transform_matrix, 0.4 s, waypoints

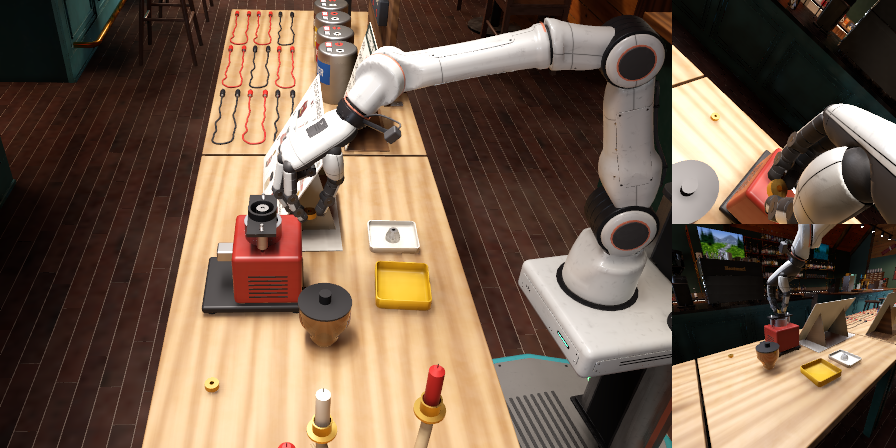R 680 -100 1040, 2 -1 -100, 100 2 2, 16, tips 21 44 176, 34 80 178, 9 82 178, -15 61 79, -32 60 72. Base. Camera 884 919 1780, -20 -78 -60, -97 22 4
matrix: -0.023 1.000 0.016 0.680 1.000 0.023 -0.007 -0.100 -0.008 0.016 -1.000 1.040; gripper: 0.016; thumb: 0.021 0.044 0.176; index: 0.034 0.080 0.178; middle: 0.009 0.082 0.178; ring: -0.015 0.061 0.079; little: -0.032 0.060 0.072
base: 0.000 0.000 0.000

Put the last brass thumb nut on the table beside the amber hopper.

matrix: 0.081 0.997 0.004 0.613 0.997 -0.081 -0.001 0.021 0.000 0.004 -1.000 0.982; gripper: 0.001; thumb: 0.023 0.061 0.171; index: 0.032 0.071 0.175; middle: 0.008 0.073 0.174; little: -0.031 0.060 0.072
